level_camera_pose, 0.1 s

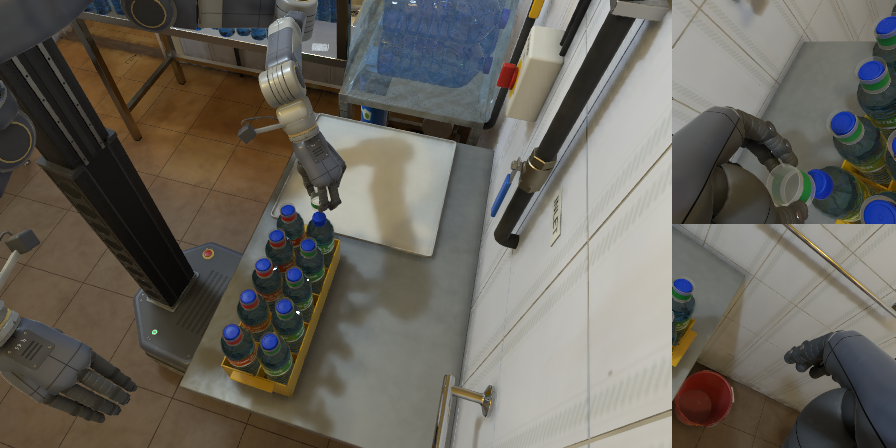R -346 638 181, 0 100 0, 92 0 -40, 96, tips 15 -12 123, 21 106 124, 4 106 125, -13 107 122, -28 104 102. L -42 732 561, -1 100 1, -62 -1 79, 28, tips 15 -25 124, 24 -68 125, 6 -69 125, -10 -43 56, -22 -42 51. Base. Camera 995, -1 83 56, 100 1 0
R413659295500600500592500460096t500500500i500500500m500500500r500500500l500500500 L490683390499600501438499579028t500500500i500500500m500500500r500500500l500500500 B500500500

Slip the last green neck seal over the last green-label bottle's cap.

L490683387500600500442500581013t501489498i499504499m500507498l501501500
